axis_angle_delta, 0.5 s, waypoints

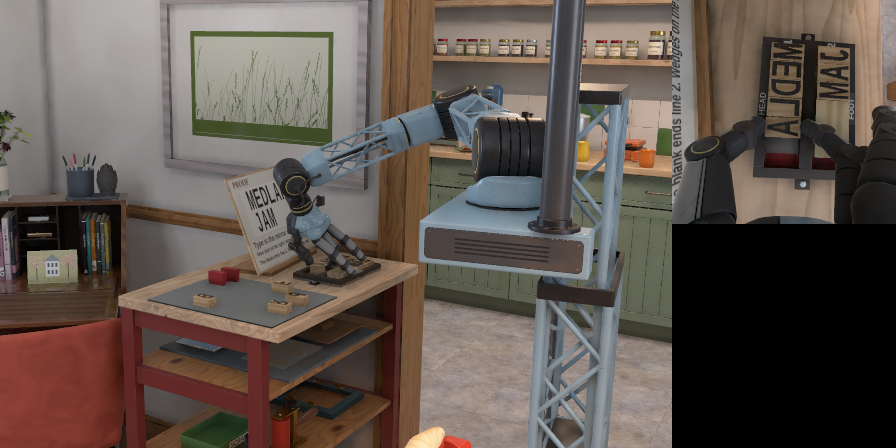R 623 -382 38, -9 -47 -88, -99 16 2, 46, tips 0 -37 176, 30 116 164, 0 32 178, -30 116 164. Base. Camera -229 1670 616, 36 -91 -21, -93 -37 1

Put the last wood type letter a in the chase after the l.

position: 0.0 0.0 0.7; rotation: 0.03 1.00 0.07 0.1; gripper: 5.0; thumb: 0.0 -0.2 0.0; index: 0.0 0.0 0.0; middle: 0.0 0.2 0.0; ring: 0.0 0.1 -0.1
base: 0.0 0.0 0.0
